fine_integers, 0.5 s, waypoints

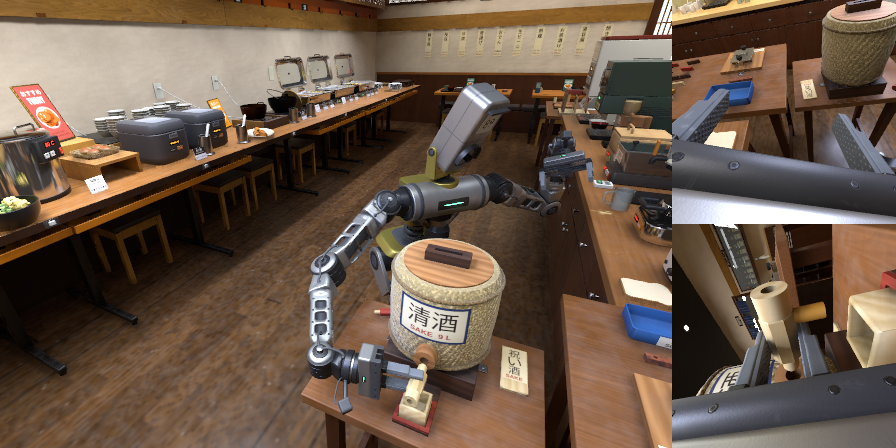R 577 -396 821, 58 82 0, 0 0 -100, 28. L 266 277 1057, 71 -64 -30, -71 -61 -37, 110. Base. Camera 1010 -701 1446, -85 27 -45, 32 95 -3
57701,-39613,82071,-15152,4810,-4832,2836,26559,27731,105656,20084,-12781,17259,11000,0,0,0

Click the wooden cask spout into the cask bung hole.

57182,-39248,82165,-15156,4792,-4829,0,26518,27707,105689,20079,-12782,17265,11000,-29,4,-3
